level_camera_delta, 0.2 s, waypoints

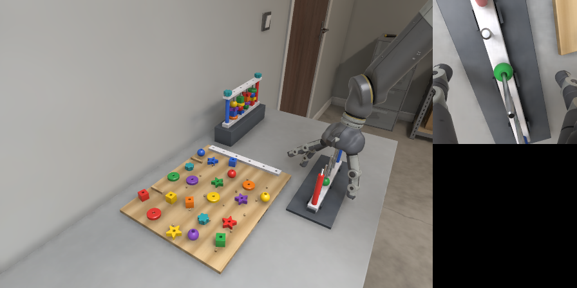R 348 531 690, -20 98 -7, -61 -7 79, 148, tips 0 -87 177, 30 124 157, 0 84 179, -30 124 157. Base. Camera 595, 0 52 85, 100 -1 0

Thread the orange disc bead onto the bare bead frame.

R488398499500514500458t500518499i500500500m500474499r500500500 B500500500
